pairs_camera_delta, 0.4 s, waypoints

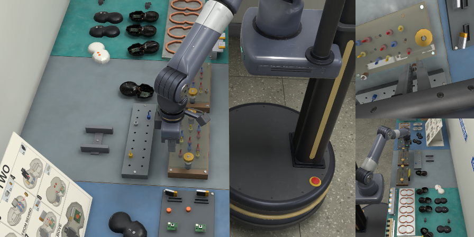R -15 72 1315, -1 68 73, -8 73 -68, 10. Base. Camera 1902, 0 -67 -74

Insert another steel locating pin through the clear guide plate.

position x=+4 y=+9 z=+0 rotation rx=-0.1 ry=+0.0 rz=+0.0 grip=-10 | base forward=+0 left=+0 turn_left=+0.0
